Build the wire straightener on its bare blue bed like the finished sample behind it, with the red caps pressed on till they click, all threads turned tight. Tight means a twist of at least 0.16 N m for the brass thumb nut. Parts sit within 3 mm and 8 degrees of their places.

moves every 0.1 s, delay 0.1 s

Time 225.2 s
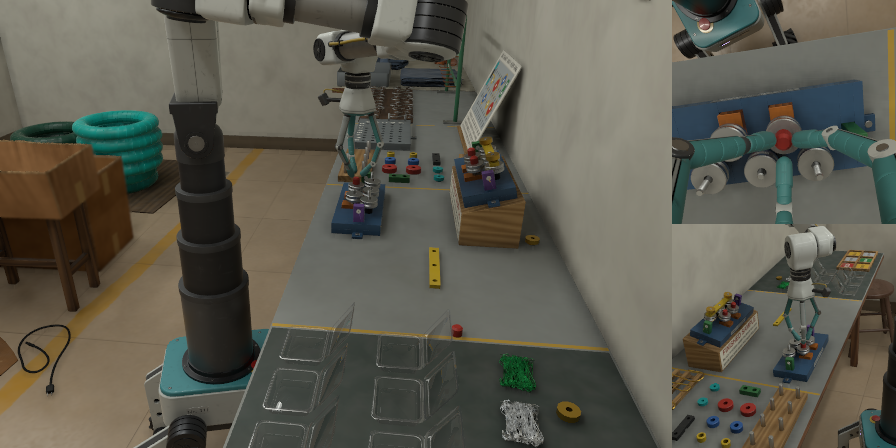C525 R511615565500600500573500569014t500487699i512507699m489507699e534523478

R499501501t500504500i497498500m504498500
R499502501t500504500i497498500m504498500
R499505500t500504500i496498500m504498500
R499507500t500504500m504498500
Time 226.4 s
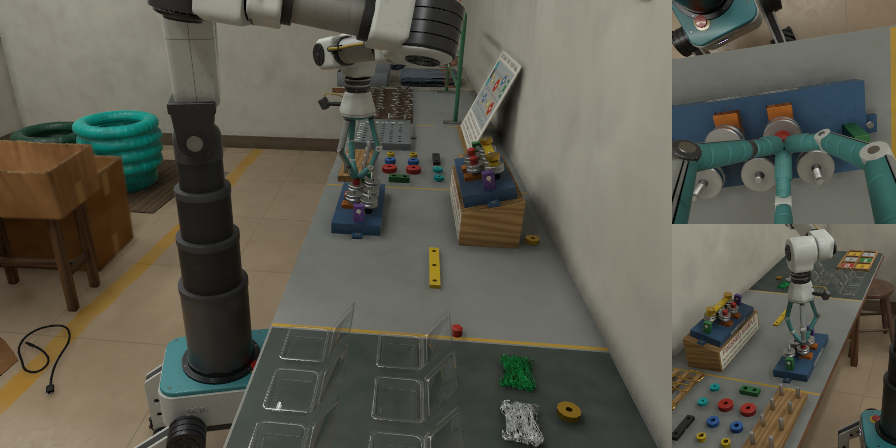C525 R511618565501600500572499569002t500493698i507503698m494503698e534525479

hold
hold
R498512500t500505500i494497499m507496499
R498506500t500496501i502502500m498502500
R498500500t500486501i512507501m488508501
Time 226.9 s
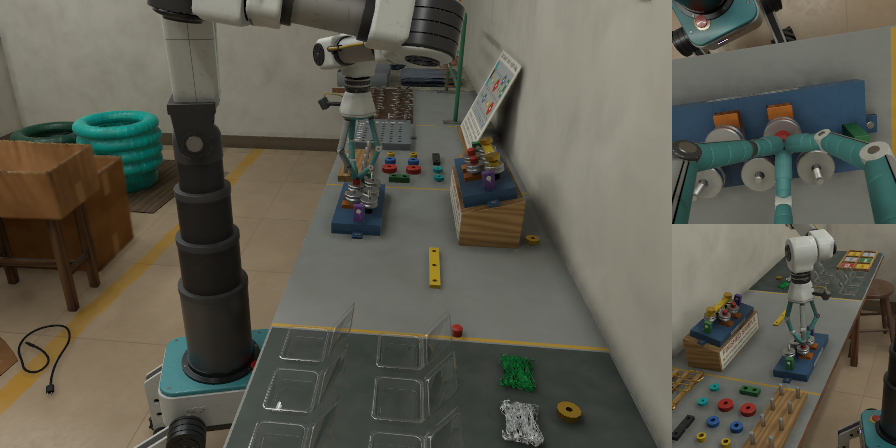C525 R511618565500600500572500569002t500493698i507503698m494503698e534525479

R498494499t500482502i515509502m484509502
R498486496t500481502m487507501e502487491
R501480490t500494500m495503500e502483485
R506481476500498500500
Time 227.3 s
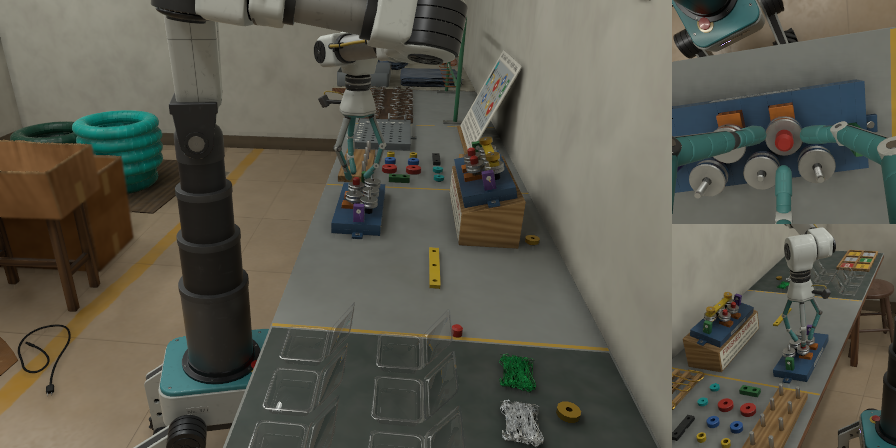C525 R511615564500600500573500569038t500473699i521512700m478512699e534522477

R511487460500495500500t500501500
R515492445500492500500
R517497436500490500500
R518500433500489500500
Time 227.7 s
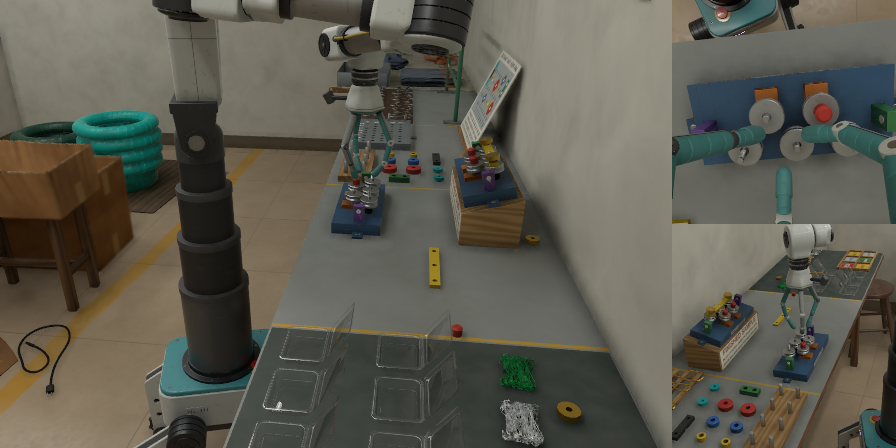C525 R515611547500600500567500574038t500474699i522512700m478513699e532518459

R518501432500488500500e478486430
R518502433499487500500e474486431
R518502433499486500500e469487433
R518502433499485500500e464489434
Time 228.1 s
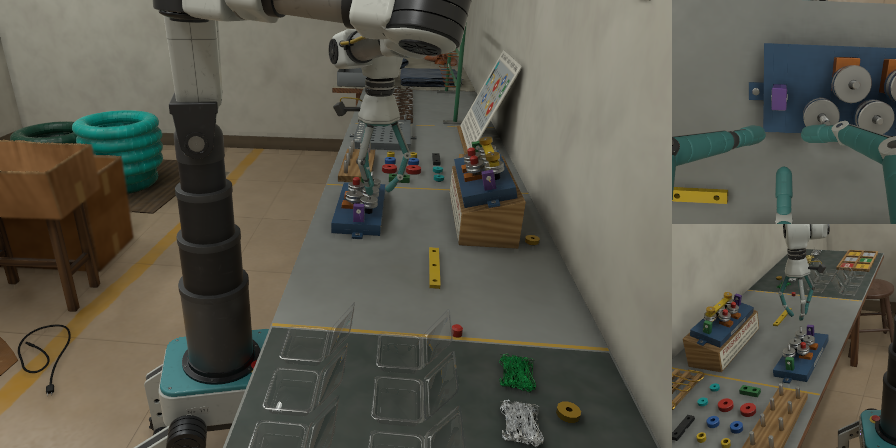C525 R522612524500600500555500583038t500474699i522512700m478513699e523514436

R518502432499484500500
R519502432499484499500
R519501432499484499500
R518502432499484500500
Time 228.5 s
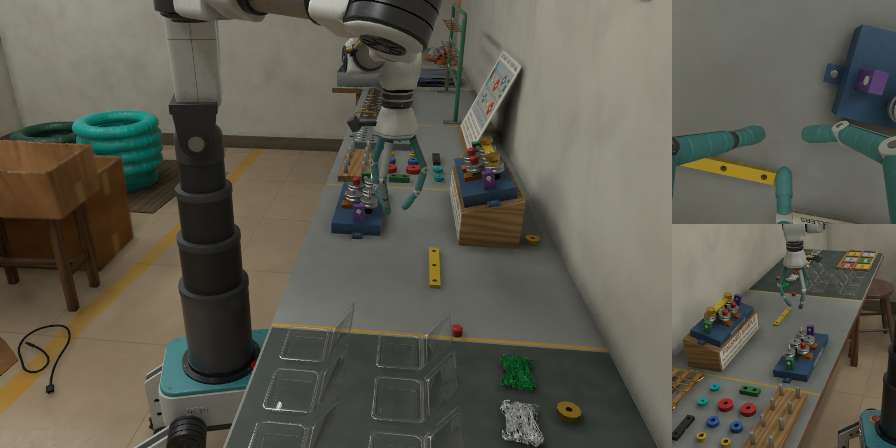C525 R528613501500600500539500592038t500474699i522512700m478513699e508511416

R518501432499484500500e450493453
R518502433499484500500e452493460
R519502432499484500500e452495464
R519501432499484500500e454496469
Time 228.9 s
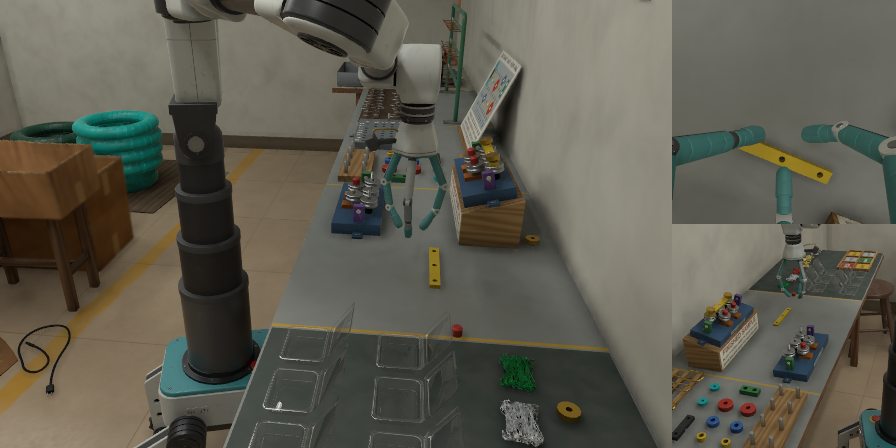C525 R534614477500600500522500598038t500474699i522512700m478513699e492509402

R519502432499485500500
R519501434500486499500
R517503436500488500500
R516504440499490499500
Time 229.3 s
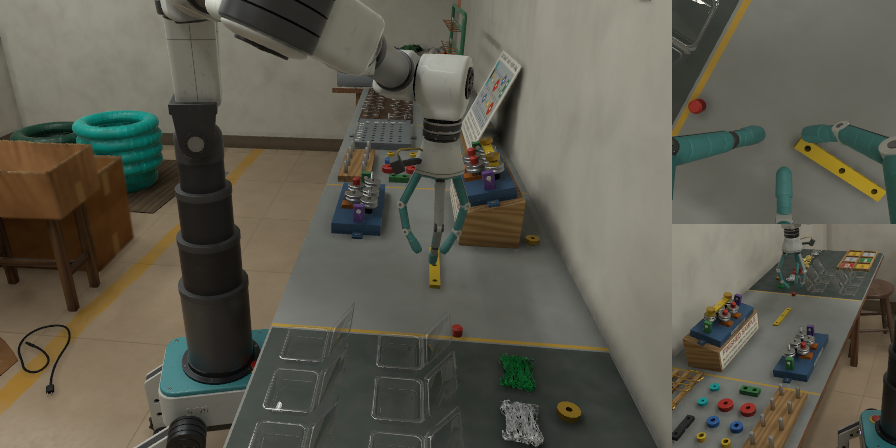C525 R540615454500600501505499600038t500474699i522512700m478513699e478509394

R514508446499491500500
R512513455499493499500
R510519463499494500500
R507525473
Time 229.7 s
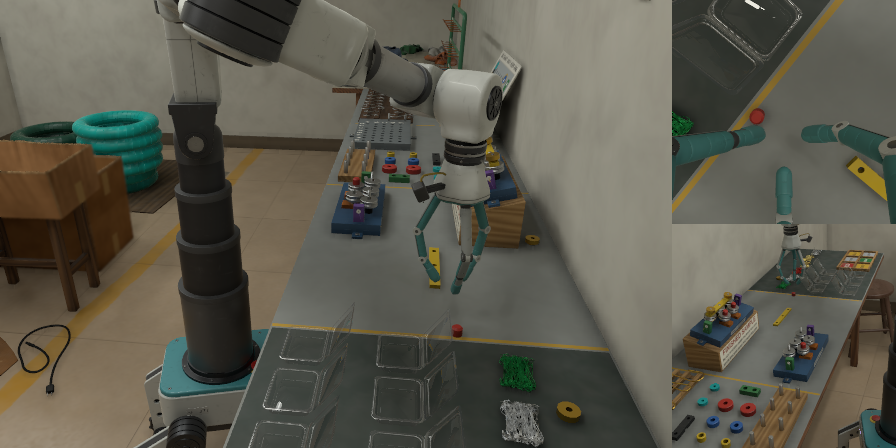C525 R544619437500600501496499600038t500474699i522512700m478513699e472510392

R505529481
R502530490500499499500
R501527496
R499517500e509502504
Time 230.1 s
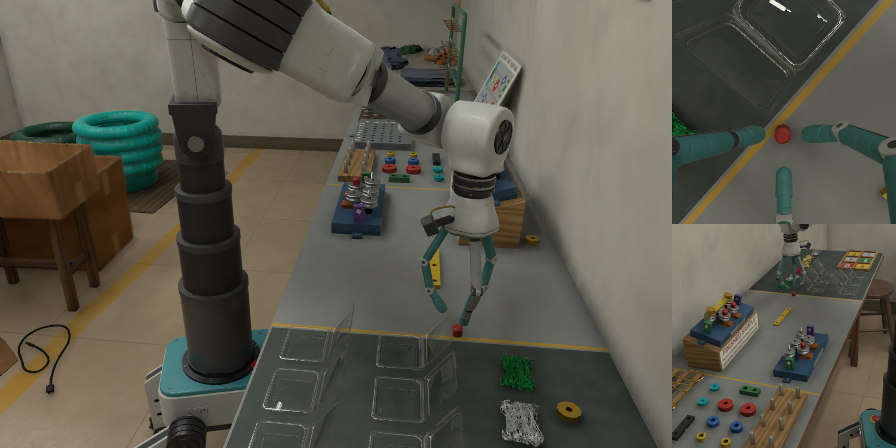C525 R545629432500600500494500600038t500474699i522512700m478513699e474512393

R499508501
hold
hold
hold
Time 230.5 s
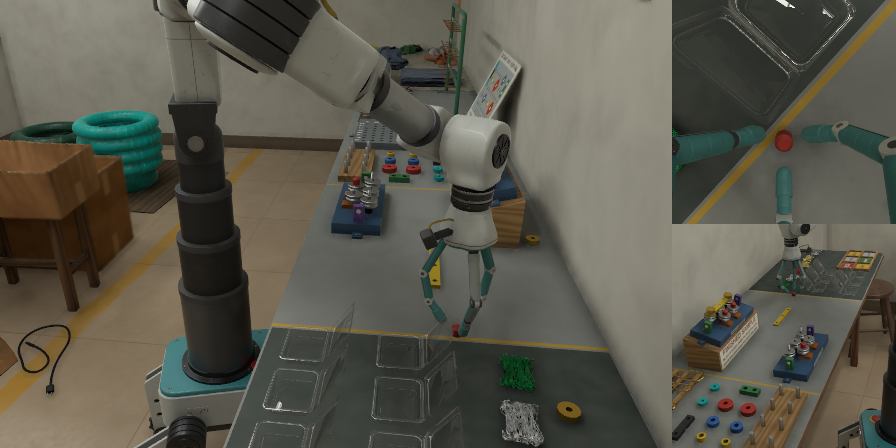C525 R545632432500600500494500600038t500474699i522512700m478513699e476512394

R499504501t500502500i497499500m502499500
R499509501t500507500i492496500m507496500
R498511501t500511500i490494500m510494500
R499508501t500510500i495497500m504498500
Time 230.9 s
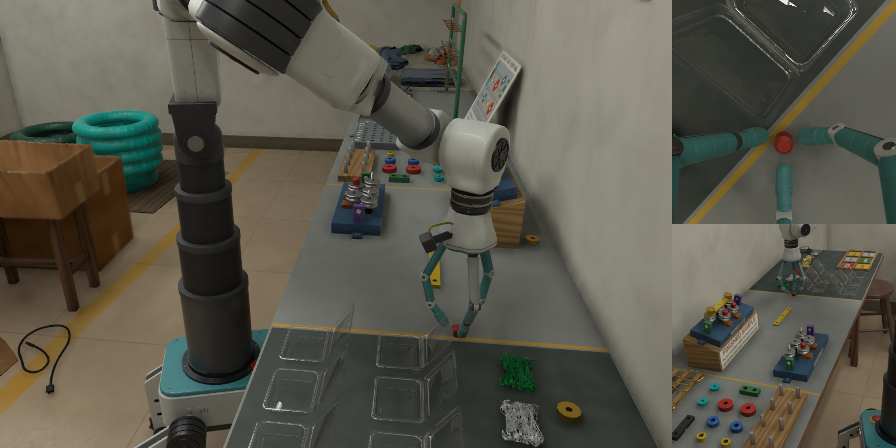C525 R545634432500600500494500600022t500482699i514508700m485509699e477512394

R499503501t500504500i497498500m504498500e501506501
R499500501i496498499m503498499
Rt500505498i489494496m510494497
Rt500511496i483490493m516491494
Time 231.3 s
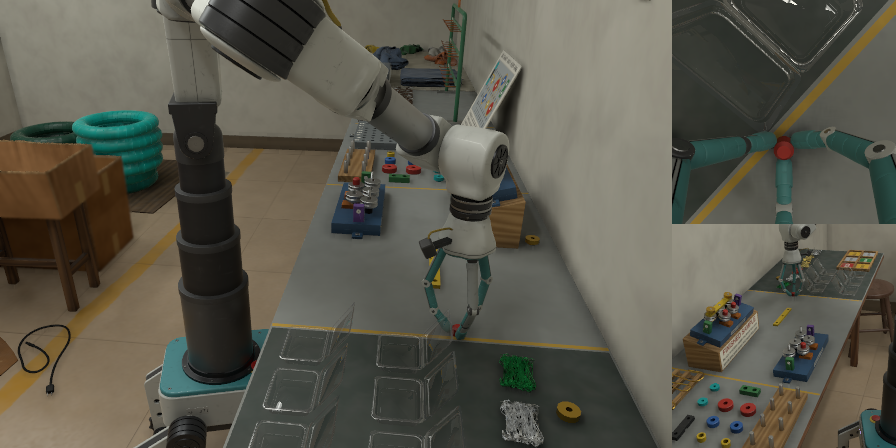C525 R545635432500600500494500600014t500486699i511506699m487507699e477513394

Rt500512496i483490493m517491493
Rt500512496m517491493
Ri485492493
hold
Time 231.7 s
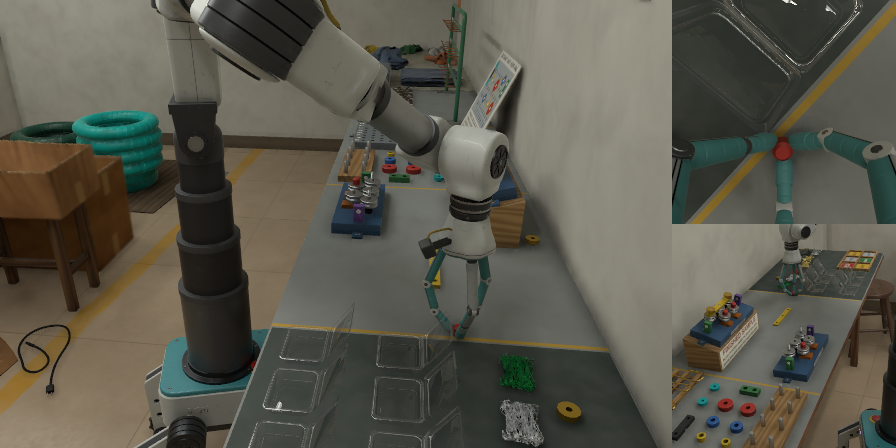C525 R545636432500600500494500600012t500487698i510505699m489507699e477513394

Rm516490493
hold
hold
R499489501
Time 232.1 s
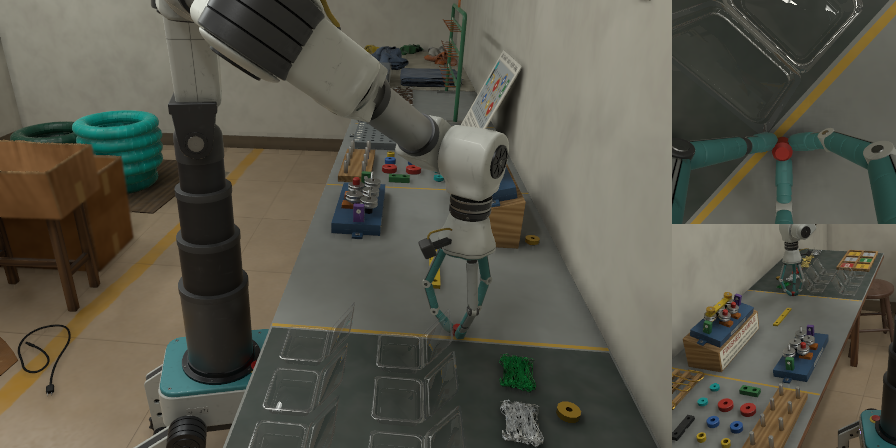C525 R545636432500600500494500600012t500487698i509505698m488507699e477513394

R498479502
R497469506
R495466510
R493468519
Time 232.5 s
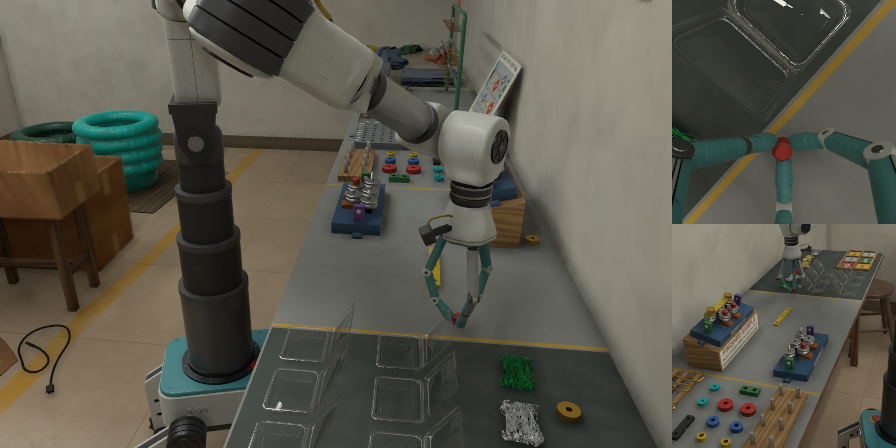C525 R545628434501600500494500600012t500487698i509505698m488507699e473512393

R490472527
R486478536
R484482544
R481487553i486491494m516489493
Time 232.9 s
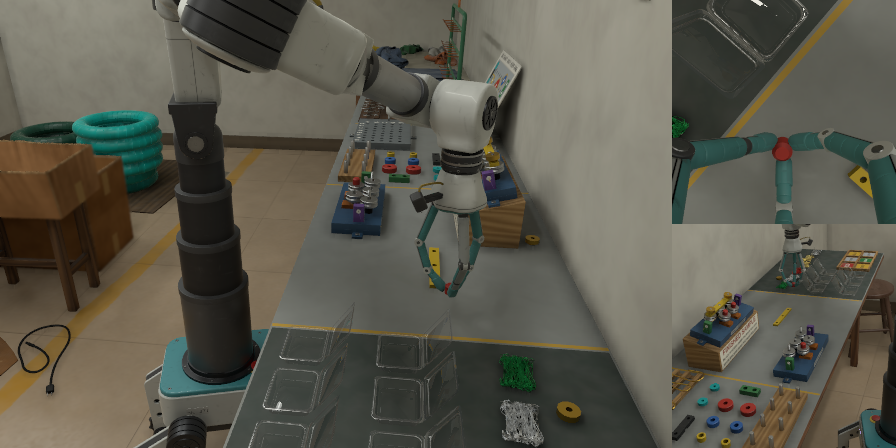C525 R542620444501600500494500600012t500487698i509505698m488507699e473511393

R479491560e523498510
R477493566
R476493567
R475494568
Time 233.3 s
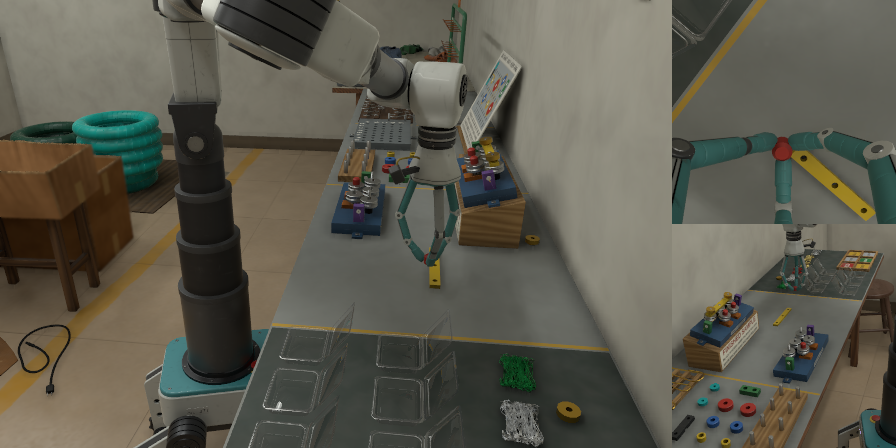C525 R535617465501600500494500600012t500487698i509505698m488506699e483511397

R475494568
R475495569501500500500e541504528
R476494569501500499500e543504533
R475494569e545504539
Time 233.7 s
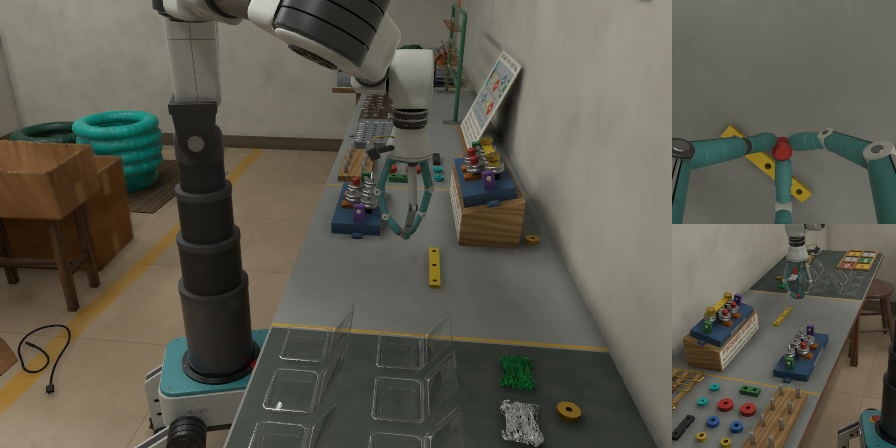C525 R528616488501600500494500600012t500487698i509505698m488506699e498513407

R475494568
R475494568
R475494568501500500500
R476494568
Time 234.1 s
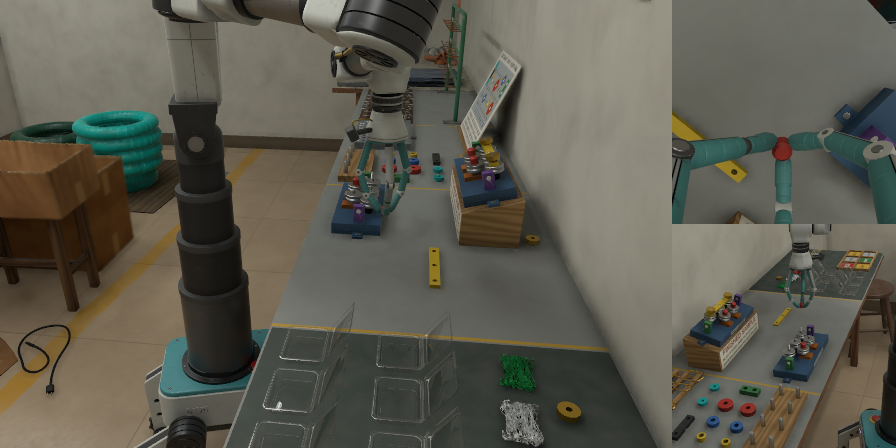C525 R520614511502600500494500600012t500487698i509505698m488506699e515516424

R475494568e536508562
R475495568501500499500e533507567
R476496568
R477500562
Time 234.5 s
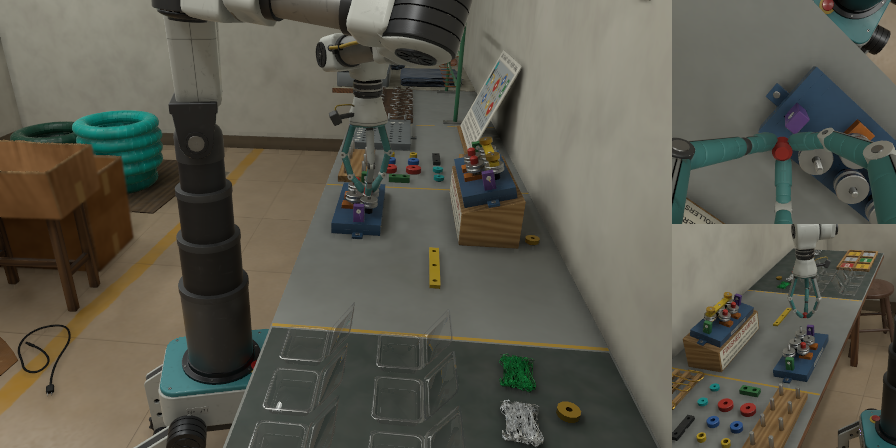C525 R513612534502600501494499600012t500487698i509505698m488506699e528518447

R481504554i487492495m516489493
R486509538
R491512523
R496510509
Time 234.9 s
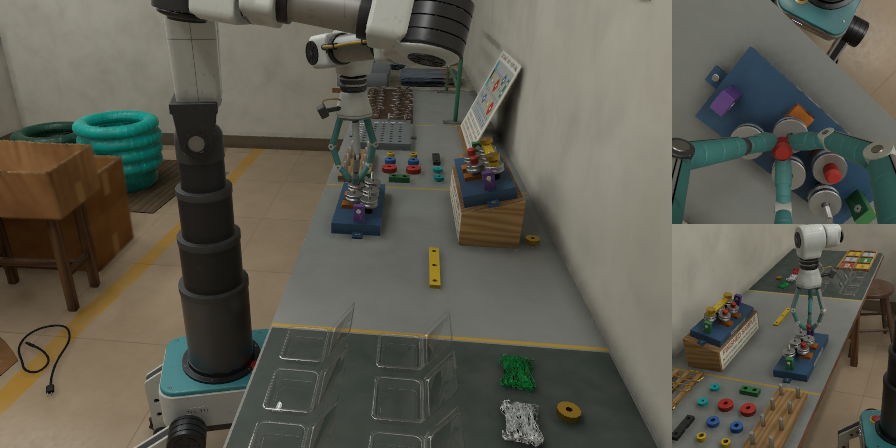C525 R509615549502600501494499600012t500487698i510505699m488506699e532523463

R497506503
hold
hold
hold
hold
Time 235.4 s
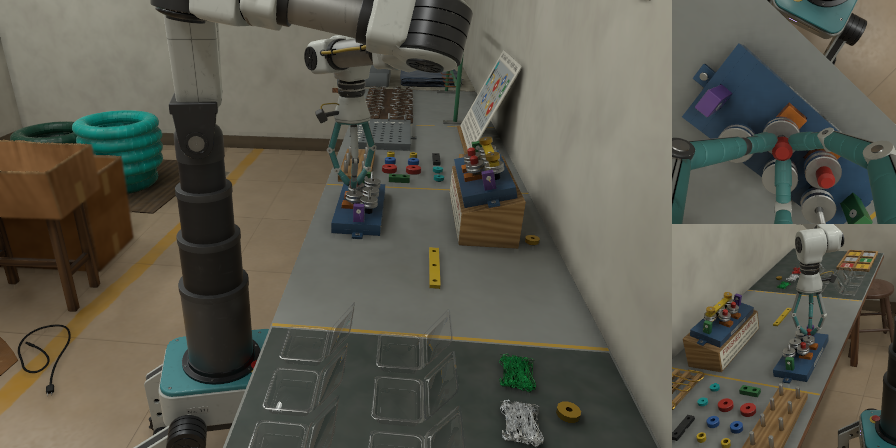C525 R508617550502600501494499600012t500487698i510505699m488506699e532524463

R500501500500500501500
R500502501
R500504501
R499507501
R499509501
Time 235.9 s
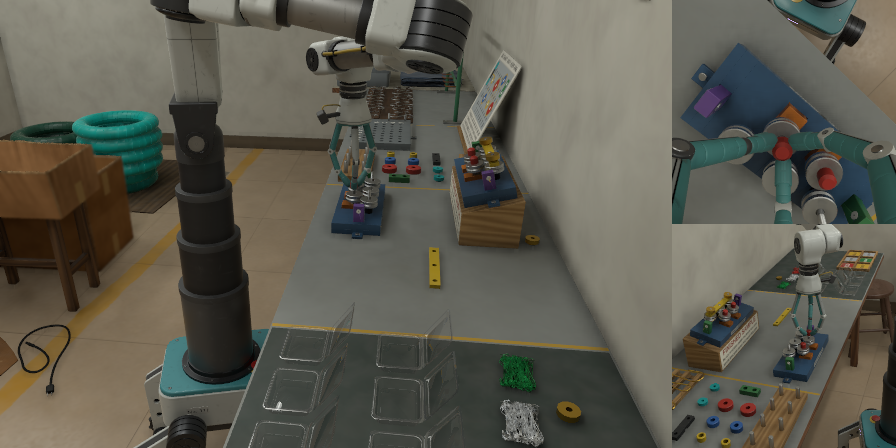C525 R508618550501600501494499600012t500487698i510505699m488506699e532525463

R498508500
hold
hold
hold
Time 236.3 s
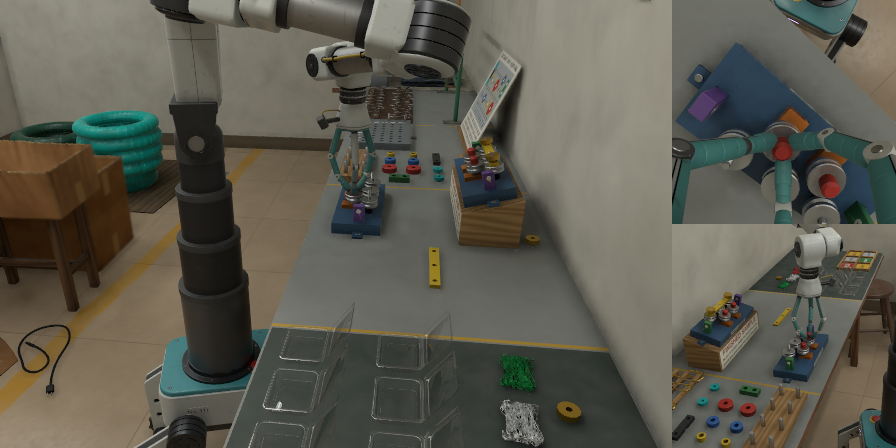C525 R508620550501600501494499600012t500487698i510505699m488506699e531527463

R499499501
hold
Rt500506498i494495498m508494497
Rt500501500i499500500m500500501
R499498501t500499500i501501500m499500500
Rt500498500m499501500
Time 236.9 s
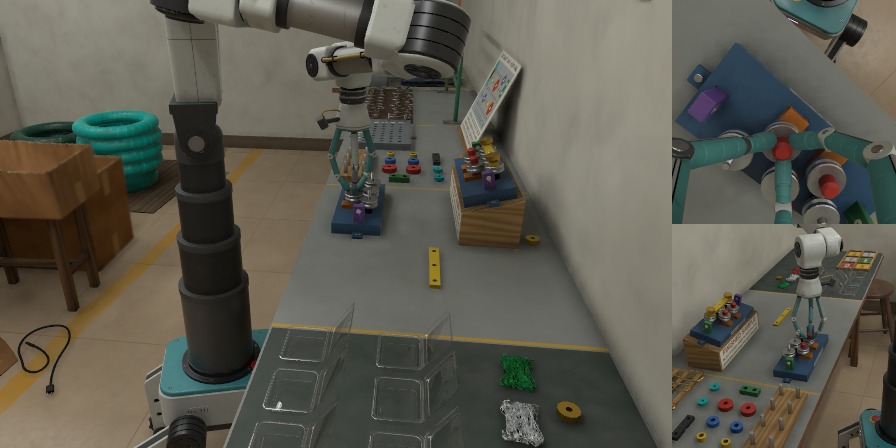C525 R508620550501600501494499600015t500485699i511506699m486507700e531527463

Rt500498500i502501500m499501499
Rt500498500i502501500m498501500
Rt500496500i506503500m496502500
Rm497502500
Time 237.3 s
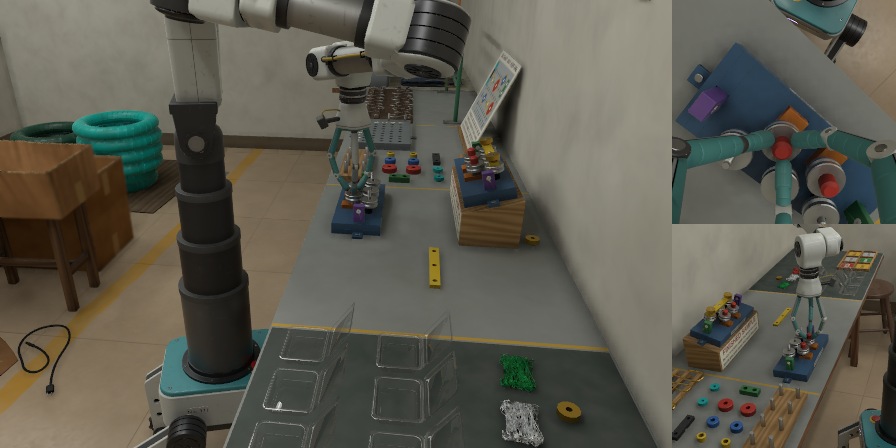C525 R508620550501600501494499600022t500482699i514508699m484508699e531527463

Ri504502500m498502500
Ri502501500
R499498501t500499500
R499497501t500499501
R499494501
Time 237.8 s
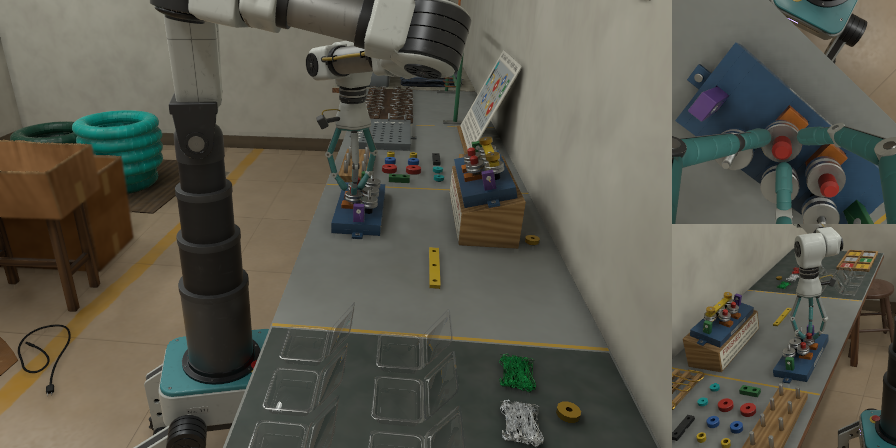C525 R508620550501600501494499600028t500479699i518510699m482510699e531526463

R499491500
R500489500499500500500
R500489501499500501500
R500491502498500502500
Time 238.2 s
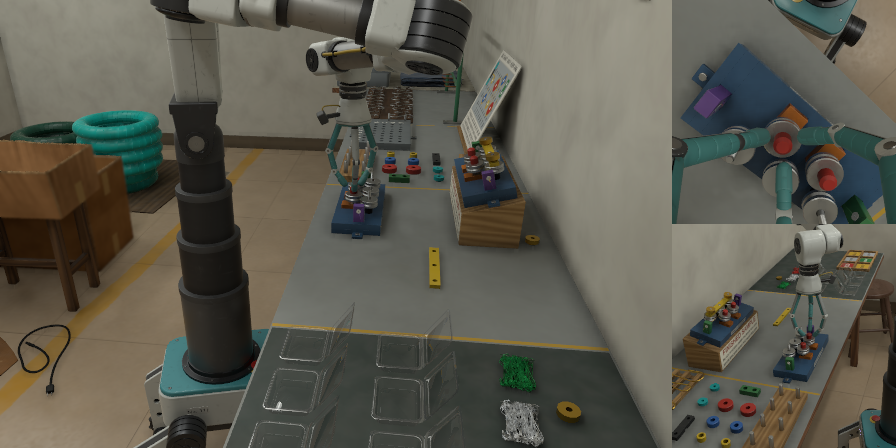C525 R508617550501600501494499600029t500479700i518510699m482510699e532524463

hold
hold
R499499501500500500500
hold
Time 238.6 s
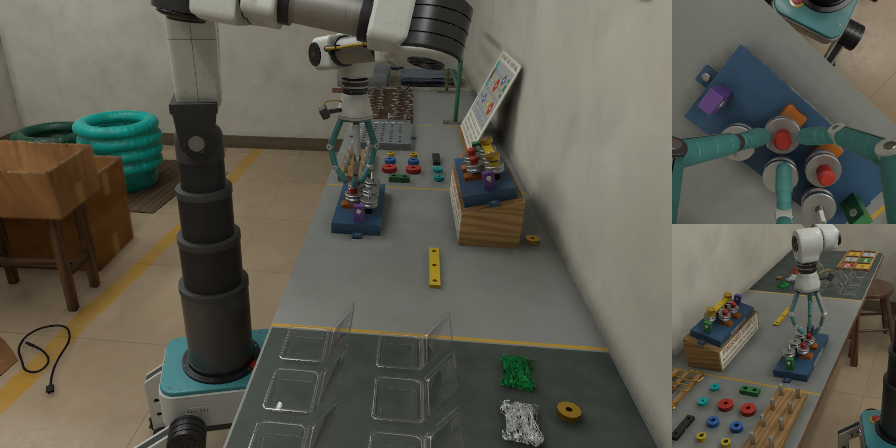C525 R508616550500600500494500600029t500479700i518510699m482510699e532523464

hold
R499498500t500504500i498499500m502499500
Rt500506500i496498500m504498500
Rt500506500m504498500
R499499500t500506500i496498500m504498500
Rt500506500i496498500m504498500
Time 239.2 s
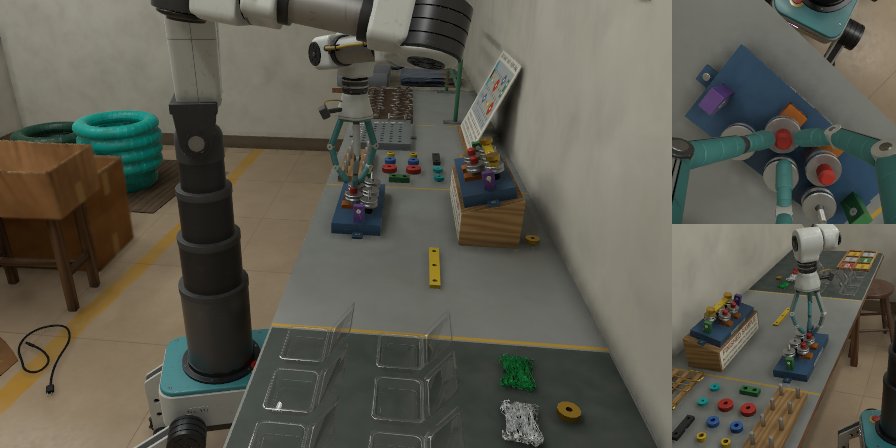C525 R509615550500600500494500600019t500486700i514508699m486508699e532523464

R499500500t500506500i496498500m504498500
R499501501t500506500i496498500m504498500
R499502501t500506500i496498500m504497500
R499504501t500505500i496498500m504497500
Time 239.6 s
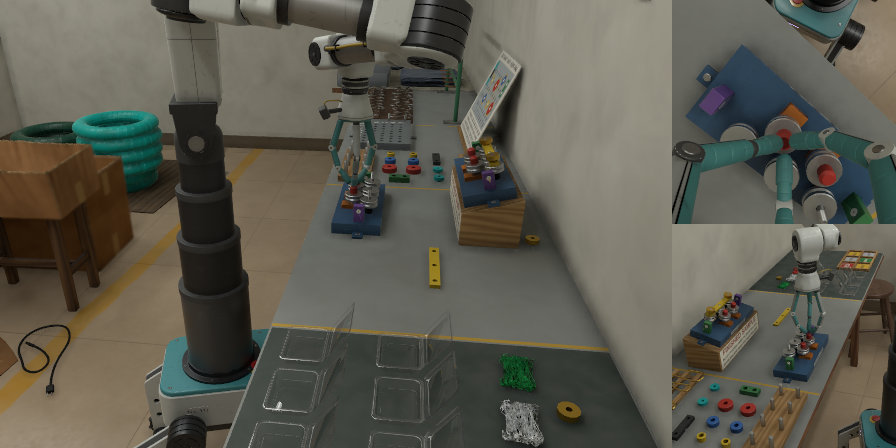C525 R509616550500600500494500600005t500494700i509506699m491505699e532524463

R499507501i496498500m504497500
R498509501i496497500m505497500
R498512501i496497500
R499515501t500501500i499499500m502498499
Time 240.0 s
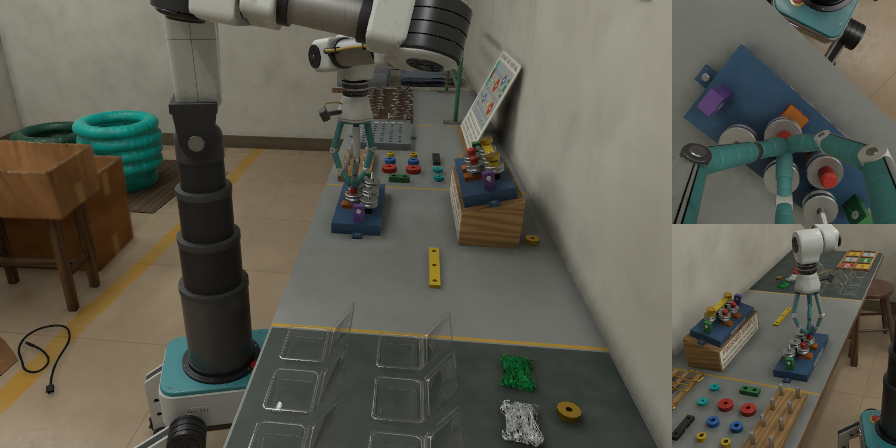C525 R509617550500600500494500600000t500497699i506504700m494504701e532524464

R499518501t500506498i494496496m508495496
R499518501t500508497i491494495m510494495
R499519501t500508498
hold
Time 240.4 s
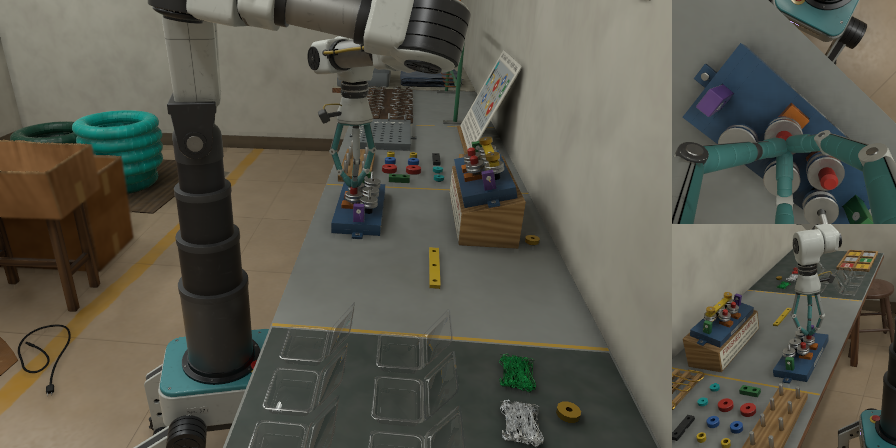C525 R509617550501600500494500600000t500497698i507505699m494504699e532525464

hold
hold
R499512501t500505499i493495497m508494497e499503498
R498506501t500496501i500499499m500499499
